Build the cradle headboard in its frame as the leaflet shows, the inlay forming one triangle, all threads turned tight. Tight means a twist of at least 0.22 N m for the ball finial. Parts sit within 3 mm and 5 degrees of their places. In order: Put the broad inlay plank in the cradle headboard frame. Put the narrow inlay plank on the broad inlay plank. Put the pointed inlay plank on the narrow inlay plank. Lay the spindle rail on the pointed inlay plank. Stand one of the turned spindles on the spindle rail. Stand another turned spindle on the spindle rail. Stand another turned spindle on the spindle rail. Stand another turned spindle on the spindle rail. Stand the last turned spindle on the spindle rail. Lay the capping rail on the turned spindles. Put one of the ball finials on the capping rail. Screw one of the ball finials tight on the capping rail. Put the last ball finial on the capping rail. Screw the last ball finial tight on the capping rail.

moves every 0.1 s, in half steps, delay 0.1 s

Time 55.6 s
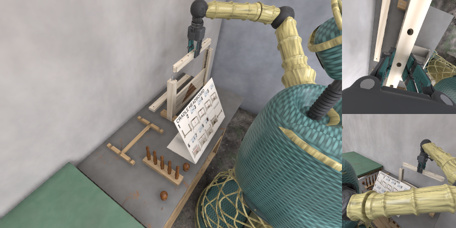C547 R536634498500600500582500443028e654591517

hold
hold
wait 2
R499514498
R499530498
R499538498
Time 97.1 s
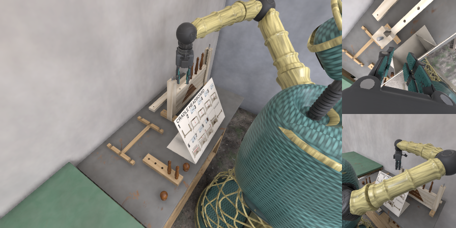C547 R517641438501600501600499504034e615578507

R476510393498468501500e419492470
R476512393498468501500e419492465
R478514392498468501500e417494462
R479518394498470501500e416498458
R479518396498470501500
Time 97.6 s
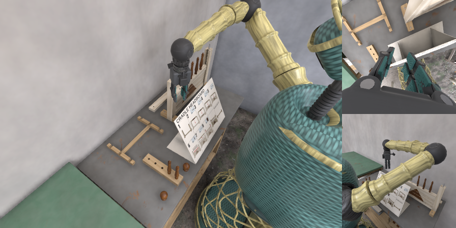C547 R511645409500600501594500534034e593575497

R479522396499468498500
R479526396500468500500
R481532397498468501500
R482536399498468501500
R483540403498468501500
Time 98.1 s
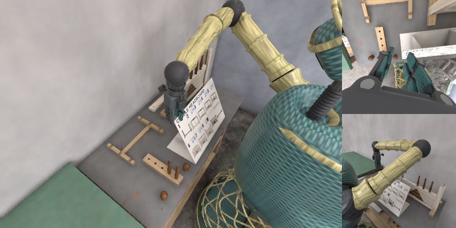C547 R506653381500600501579499561034e569577481

R484548405498470501500
R485558409498470501500
R487568417500472500500
R490578432500478500500
R493582450498484501500
